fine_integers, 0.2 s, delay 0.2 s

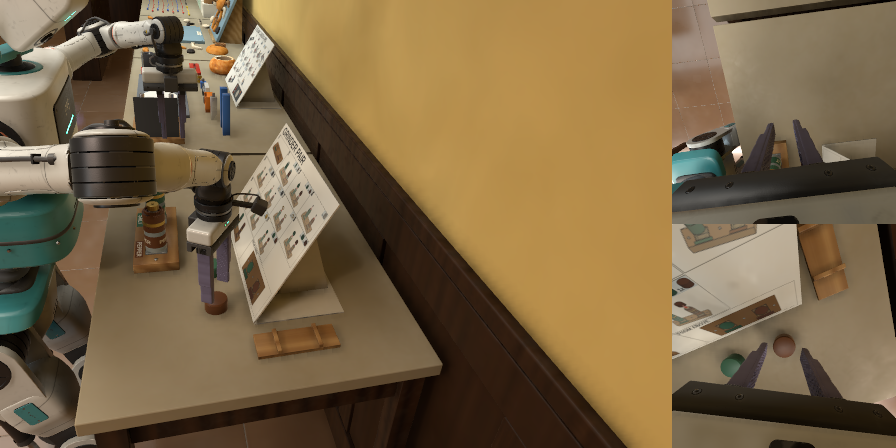R 395 -204 57, 0 0 -100, -51 -86 0, 62. L 340 299 183, 0 0 -100, 100 2 0, 34. Base. Camera 320 -1003 693, 31 80 -51, 95 -30 11
39465,-20411,5658,30275,-8265,53,6161,33969,29944,18295,-21973,-22427,-45,3382,0,0,0

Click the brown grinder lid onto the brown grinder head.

39478,-20414,3575,30271,-8278,56,6161,33975,29951,18297,-21974,-22428,-44,3382,-6,-4,1
